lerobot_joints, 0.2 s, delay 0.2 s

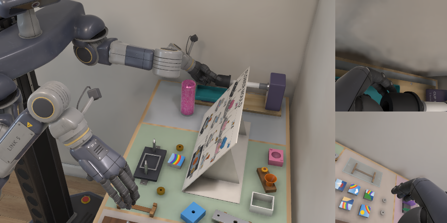R joints 52 93 -42 89 70 -106 27, 514 -294 347, 0 0 -100, 100 0 0, 96, tips 15 -12 123, 21 106 124, 4 106 125, -13 107 122, -28 104 102. L joints 5 93 115 104 -29 -63 14, 453 560 102, 95 -1 -30, 20 -74 64, 42, tips 16 -17 125, 23 -74 125, 5 -74 125, -10 -43 56, -22 -42 51. Torso joints 561. Base. Camera 874 -720 1001, -36 69 -63, 89 47 0
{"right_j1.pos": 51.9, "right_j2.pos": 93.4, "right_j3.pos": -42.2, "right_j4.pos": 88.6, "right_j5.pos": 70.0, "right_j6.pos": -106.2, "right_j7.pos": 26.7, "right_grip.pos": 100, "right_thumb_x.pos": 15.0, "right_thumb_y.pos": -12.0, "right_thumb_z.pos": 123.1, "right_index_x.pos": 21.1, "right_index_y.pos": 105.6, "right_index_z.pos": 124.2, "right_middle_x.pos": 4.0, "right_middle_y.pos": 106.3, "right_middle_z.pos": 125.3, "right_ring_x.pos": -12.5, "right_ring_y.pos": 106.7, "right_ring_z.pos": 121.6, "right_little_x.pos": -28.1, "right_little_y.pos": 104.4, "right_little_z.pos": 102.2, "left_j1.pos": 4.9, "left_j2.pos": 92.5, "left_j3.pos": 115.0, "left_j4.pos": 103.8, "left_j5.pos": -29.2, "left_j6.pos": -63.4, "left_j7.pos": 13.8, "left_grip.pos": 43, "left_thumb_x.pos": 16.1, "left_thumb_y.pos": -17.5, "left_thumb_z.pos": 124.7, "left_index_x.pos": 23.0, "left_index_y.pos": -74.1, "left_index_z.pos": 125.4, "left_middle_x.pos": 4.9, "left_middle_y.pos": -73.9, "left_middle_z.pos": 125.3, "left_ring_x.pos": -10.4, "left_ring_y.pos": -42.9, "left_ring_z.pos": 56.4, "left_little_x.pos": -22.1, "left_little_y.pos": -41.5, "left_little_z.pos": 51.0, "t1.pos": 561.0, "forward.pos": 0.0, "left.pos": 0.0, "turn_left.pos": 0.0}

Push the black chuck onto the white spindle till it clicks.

{"right_j1.pos": 51.8, "right_j2.pos": 93.5, "right_j3.pos": -42.2, "right_j4.pos": 88.5, "right_j5.pos": 70.0, "right_j6.pos": -106.3, "right_j7.pos": 26.7, "right_grip.pos": 100, "right_thumb_x.pos": 14.9, "right_thumb_y.pos": -12.0, "right_thumb_z.pos": 123.1, "right_index_x.pos": 21.1, "right_index_y.pos": 105.6, "right_index_z.pos": 124.2, "right_middle_x.pos": 3.9, "right_middle_y.pos": 106.3, "right_middle_z.pos": 125.3, "right_ring_x.pos": -12.6, "right_ring_y.pos": 106.7, "right_ring_z.pos": 121.6, "right_little_x.pos": -28.1, "right_little_y.pos": 104.3, "right_little_z.pos": 102.2, "left_j1.pos": 4.7, "left_j2.pos": 93.5, "left_j3.pos": 115.5, "left_j4.pos": 99.1, "left_j5.pos": -31.2, "left_j6.pos": -58.4, "left_j7.pos": 16.2, "left_grip.pos": 28, "left_thumb_x.pos": 20.1, "left_thumb_y.pos": -67.5, "left_thumb_z.pos": 102.7, "left_index_x.pos": 20.5, "left_index_y.pos": -47.3, "left_index_z.pos": 117.4, "left_middle_x.pos": 5.9, "left_middle_y.pos": -48.5, "left_middle_z.pos": 115.4, "left_ring_x.pos": -10.4, "left_ring_y.pos": -42.9, "left_ring_z.pos": 55.3, "left_little_x.pos": -21.4, "left_little_y.pos": -41.7, "left_little_z.pos": 51.6, "t1.pos": 560.5, "forward.pos": 0.0, "left.pos": 0.0, "turn_left.pos": 0.0}
